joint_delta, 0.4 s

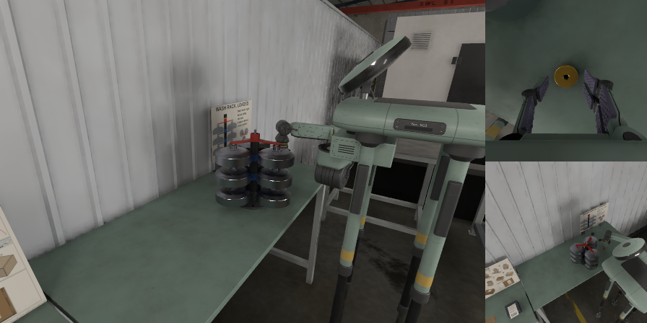R joints 98 99 -73 132 -71 93 -9, 529 -161 42, 4 4 -100, 71 -71 0, 62. Torso joints 602. Base. Camera 18 1050 568, 49 -81 -33, -85 -52 2

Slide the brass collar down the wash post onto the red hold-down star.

R501485468513467483503500 B500500500
